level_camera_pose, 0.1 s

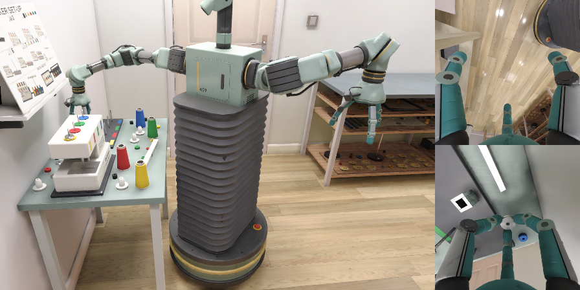R -679 646 1485, -2 100 -1, -67 -1 74, 24, tips 0 -19 146, 18 10 146, -18 10 146. L 455 380 877, 0 100 0, -85 0 53, 142, tips 0 82 147, 71 -41 147, -71 -41 147. Base. Camera 698, 2 46 89, 100 -3 0
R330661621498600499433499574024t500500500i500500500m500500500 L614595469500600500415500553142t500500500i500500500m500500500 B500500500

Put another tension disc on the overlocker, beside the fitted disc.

R337651612494600498426497567009t500505498i493496497m507496497
